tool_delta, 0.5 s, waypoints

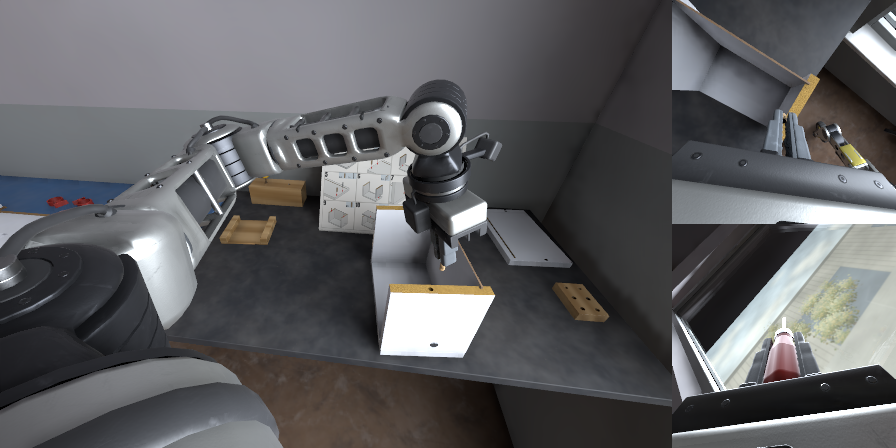R 443 267 -209, 47 -70 -53, 10 65 -76, 27. L 164 270 305, 30 95 7, 27 -2 -96, 6. Base. Head 46 35. Camera 1311, 0 58 82, 100 0 0

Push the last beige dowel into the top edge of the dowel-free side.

R501500500500500500490 L480513496499492510494 B500500500 E500500
